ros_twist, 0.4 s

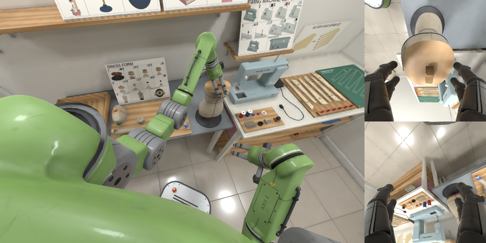R 372 -181 1028, 37 0 -93, 0 100 0, 126, tips 18 -74 147, 18 74 147, -18 74 147, -18 -74 147. L 674 62 1086, 22 -35 -91, 84 54 0, 115, tips 19 65 147, 18 -66 147, -18 -65 147, -18 65 147. Base. Camera 96 27 1592, 48 21 -85, 40 -92 0

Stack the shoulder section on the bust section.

right_twist: {linear: {x: 0.000, y: 0.000, z: 0.000}, angular: {x: 0.00, y: 0.00, z: 0.00}}
right_gripper: {position: 0.126}
right_thumb: {thumb_x: 0.000, thumb_y: 0.000, thumb_z: 0.000}
right_index: {index_x: 0.000, index_y: 0.000, index_z: 0.000}
right_middle: {middle_x: 0.000, middle_y: 0.000, middle_z: 0.000}
right_ring: {ring_x: 0.000, ring_y: 0.000, ring_z: 0.000}
left_twist: {linear: {x: -0.082, y: 0.169, z: 0.025}, angular: {x: 0.20, y: 0.00, z: 0.48}}
left_gripper: {position: 0.101}
left_thumb: {thumb_x: 0.000, thumb_y: 0.004, thumb_z: -0.001}
left_index: {index_x: 0.000, index_y: -0.008, index_z: -0.004}
left_middle: {middle_x: 0.000, middle_y: -0.009, middle_z: -0.004}
left_ring: {ring_x: 0.000, ring_y: 0.006, ring_z: -0.004}
cmd_vel: {linear: {x: 0.000, y: 0.000}, angular: {z: 0.000}}
